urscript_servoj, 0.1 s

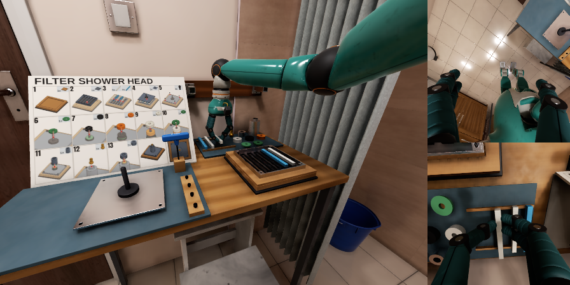R joints 45 67 -20 70 70 -93 -55, 495 -522 49, 2 2 -100, 54 84 3, 6, tips 0 -12 145, 12 11 146, -12 11 147. L joints 123 76 -68 115 -54 104 -17, 342 184 389, 0 0 -100, 0 -100 0, 126, tips 0 75 145, 12 -74 147, -12 -74 147. Torso joints 466. Base. Head -52 22. Camera 165 -73 252, 58 -73 -37, -78 -62 0
servoj([0.7838, 1.1647, -0.3501, 1.2181, 1.2192, -1.6256, -0.9611]) # right
rq_move(243) # right
set_thumb([0.000, -0.012, 0.145]) # right
set_index([0.012, 0.011, 0.146]) # right
set_middle([-0.012, 0.011, 0.147]) # right
servoj([2.1446, 1.3195, -1.1796, 2.0060, -0.9419, 1.8153, -0.2993]) # left
rq_move(0) # left
set_thumb([0.000, 0.075, 0.145]) # left
set_index([0.012, -0.074, 0.147]) # left
set_middle([-0.012, -0.074, 0.147]) # left
set_torso([0.466])
set_base([0.000, 0.000, 0.0000])
set_head([-0.9002, 0.3828])

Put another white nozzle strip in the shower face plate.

servoj([0.7082, 1.2161, -0.3056, 1.3312, 1.2688, -1.6568, -0.9094]) # right
rq_move(255) # right
set_thumb([0.000, -0.006, 0.143]) # right
set_index([0.012, 0.007, 0.145]) # right
set_middle([-0.012, 0.007, 0.145]) # right
servoj([2.1449, 1.3199, -1.1793, 2.0070, -0.9414, 1.8152, -0.2985]) # left
set_base([0.000, 0.000, -0.0002])
